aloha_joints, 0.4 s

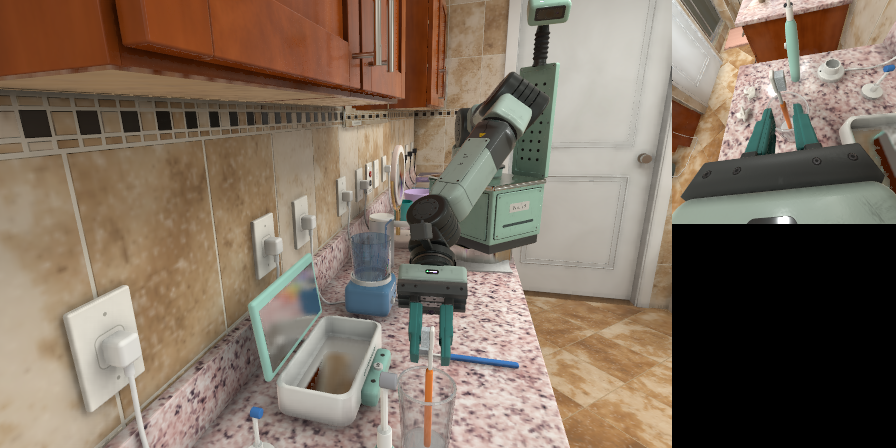R joints -58 77 -38 68 -41 -32 -112, 594 482 127, 55 64 -54, 76 -65 0, 27. Camera 889 826 422, -42 -87 -26, -89 45 -4
[-1.004, 1.345, -0.665, 1.187, -0.715, -0.559, -1.950, 0.29]

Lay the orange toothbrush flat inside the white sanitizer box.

[-0.960, 1.409, -0.639, 1.037, -0.777, -0.493, -1.882, 0.29]
